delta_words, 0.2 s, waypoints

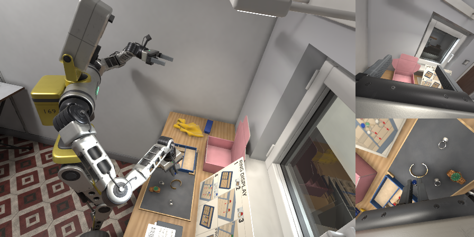R 84 806 618, 30 95 0, -72 23 -65, 12. L -10 372 989, 94 7 -34, -32 -14 -94, 110. Base. Camera 903, 7 60 80, 99 -12 0

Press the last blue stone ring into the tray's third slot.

R left 14 down 3 away 43 tipnear 11 ccw 11 tipright 10 close 12 L right 0 B500500500
